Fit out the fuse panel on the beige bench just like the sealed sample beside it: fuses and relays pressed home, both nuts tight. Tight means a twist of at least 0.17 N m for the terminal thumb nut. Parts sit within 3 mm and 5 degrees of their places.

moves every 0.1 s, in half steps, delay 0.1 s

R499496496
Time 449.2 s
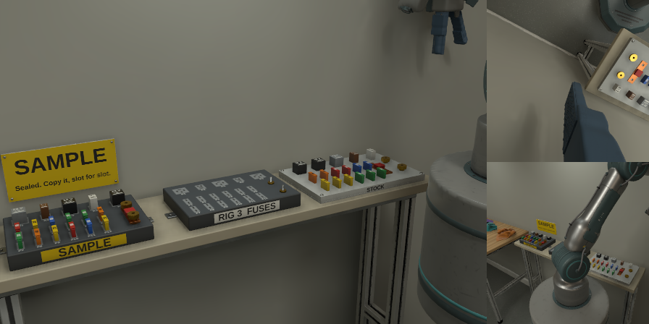C519 R636547618500600500420500440090e628451528

B498504500
B494515500
B489530500
B483543499
B479552499
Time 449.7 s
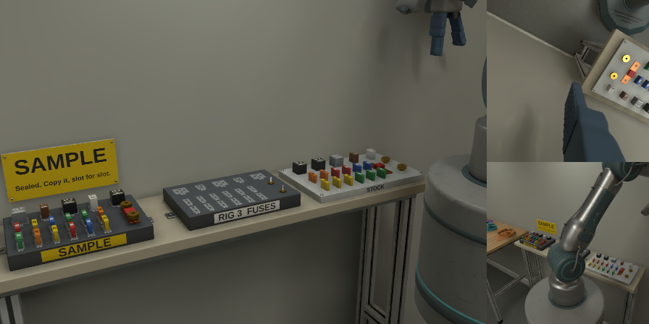C519 R629547606500600500420500440090e622451518

R500498497 B478557499
B478557500
B480551500
B484541500
B489528500
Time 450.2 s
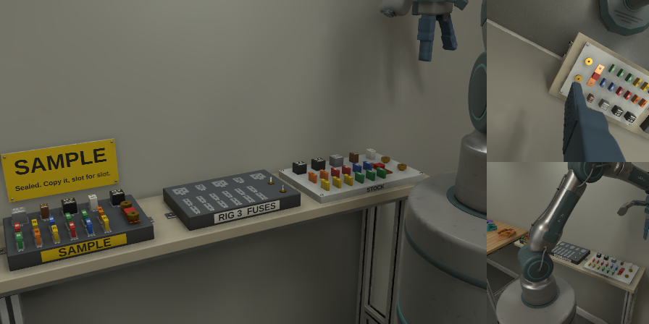C519 R615547583500600500420500440090e608452495

R503500500 B495513500
hold
hold
hold
hold
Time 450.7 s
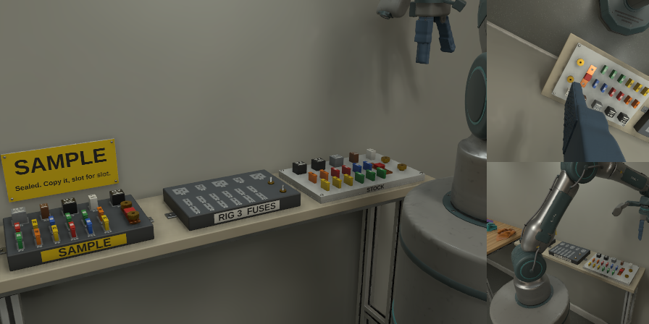C519 R614547582500600500420500440090e606452492

hold
hold
hold
R479528498500502500460
R456556498500506500460
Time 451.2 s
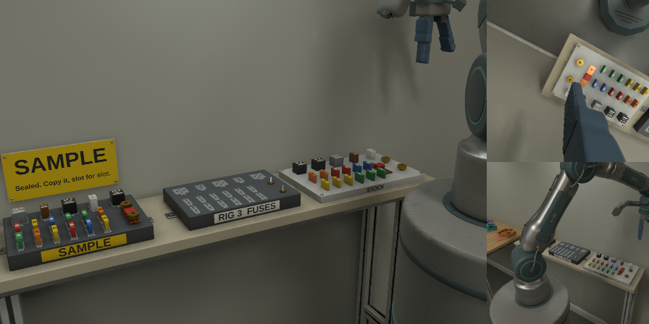C519 R613549582500600500420500440090e605452492

R428576501500508500460
R416574505500508500500
R408574504500506500462
R410574503501508502500
R410574503503508500500
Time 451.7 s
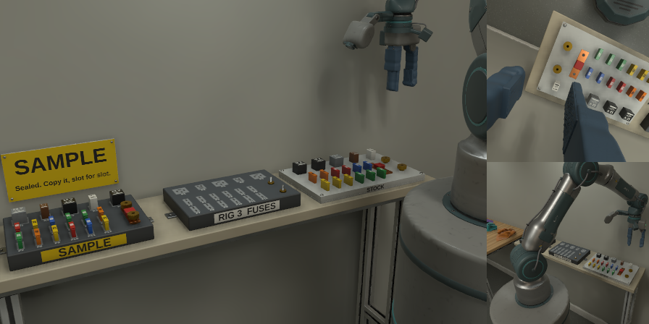C519 R591570583500600499415500447036e597458500

R410574503503508500500
R405574503501506502500
R408572504501506502500
R411572504501506502500
R418576504501508502500
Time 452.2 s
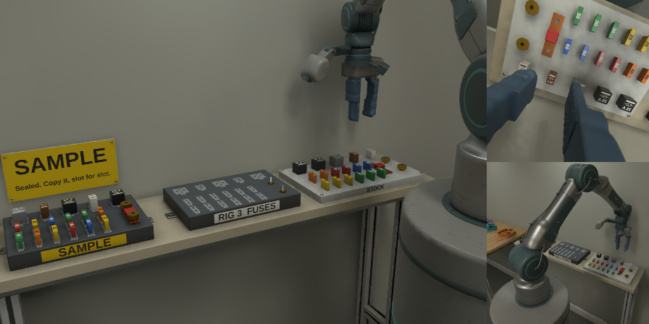C519 R570588584501600500412500452036e585467508

R435586503501508502500
R456590501501506502500
R479560498501504502500
R493522498
hold
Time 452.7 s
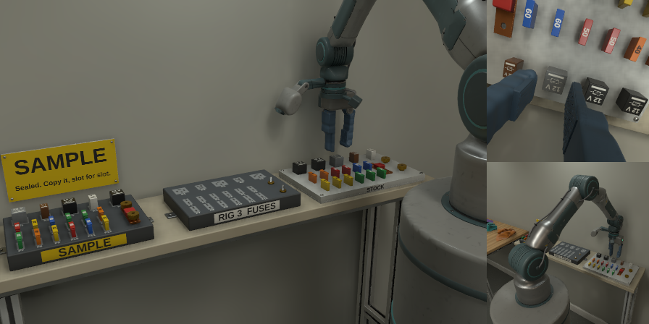C519 R560605585500600500410500456036e578477515

hold
hold
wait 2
R499494496
hold
hold
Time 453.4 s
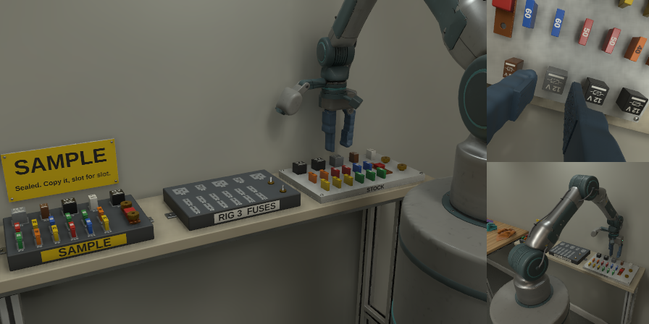C519 R560604585500600500410500456036e578477515

hold
R500512497
R502530499
R503548500
R503550500
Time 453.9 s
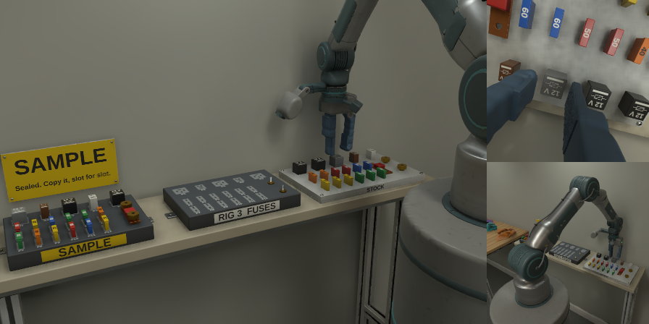C519 R560610585500600500410500456036e578481517

R504538499
R504516499
R503502498
hold
hold
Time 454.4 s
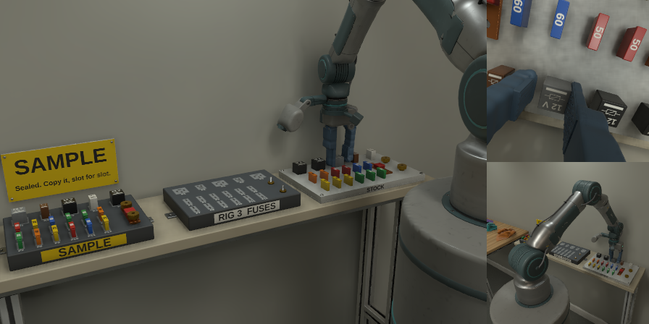C519 R561616585500600500410500456036e578484519

R499496498500500500464
hold
hold
hold
hold
